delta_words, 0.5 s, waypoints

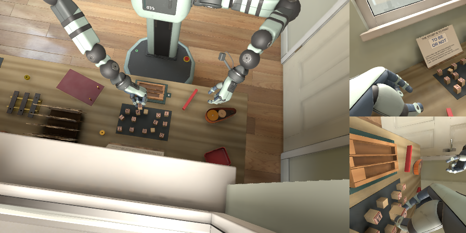R -69 948 336, 5 83 -55, 100 -2 6, 5, tips 13 26 104, 13 52 105, 5 37 55, -8 34 50. L 211 855 345, -52 85 3, 10 3 99, 14, tips 12 -21 105, 13 -58 105, 5 -37 62, -9 -33 56. Base. Camera 1026, 8 95 29, 100 -8 0

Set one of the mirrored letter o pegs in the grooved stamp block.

R left 3 down 6 away 107 cw 9 close 5t501509497i502490497m500501498r500501498 L right 0 close 1t500499500i500500500m501500500r500500500 B500500500
